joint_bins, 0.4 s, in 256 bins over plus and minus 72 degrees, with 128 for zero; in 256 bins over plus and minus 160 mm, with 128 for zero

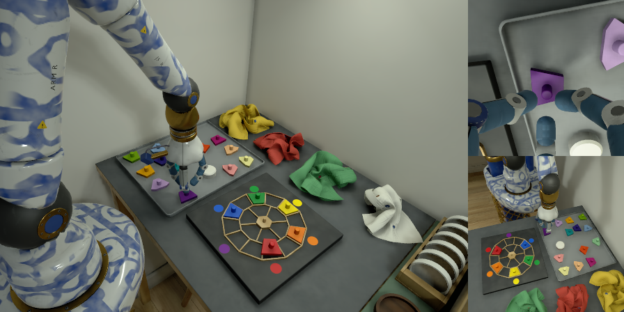R joints -5 15 -8 133 3 32 -41, 387 -15 53, 1 0 -100, 82 57 0, 19, tips 0 -17 146, 15 9 146, -15 9 146. Torso joints 482. Base. Camera -47 -406 611, 67 40 -62, 55 -83 6

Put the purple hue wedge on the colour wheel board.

129 134 129 129 130 121 127 23 128 131 128 126 126 128 131 127 128 128 128 128 128
